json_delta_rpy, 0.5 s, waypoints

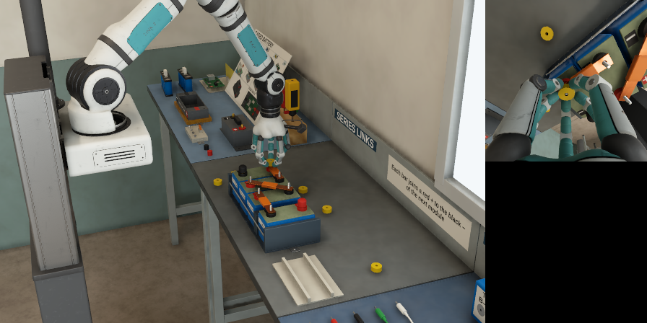R 558 150 970, 0 0 -100, -100 6 0, 26, tips 0 -21 147, 20 -7 146, 13 18 146, -12 16 147, -19 -6 147. Base. Camera -42 -1555 1858, 26 86 -44, 95 -30 -3

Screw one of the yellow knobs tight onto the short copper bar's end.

{"arm": {"position": {"x": 0.0, "y": 0.1, "z": 0.3}, "rotation": {"roll": -0.1, "pitch": 0.1, "yaw": -6.3}, "grip": 0.05, "thumb": {"thumb_x": 0.0, "thumb_y": 10.7, "thumb_z": -4.8}, "index": {"index_x": -13.1, "index_y": 4.5, "index_z": -6.1}, "middle": {"middle_x": -7.1, "middle_y": -10.5, "middle_z": -5.2}, "ring": {"ring_x": 9.0, "ring_y": -11.3, "ring_z": -7.0}, "little": {"little_x": 13.3, "little_y": 4.4, "little_z": -6.5}}}
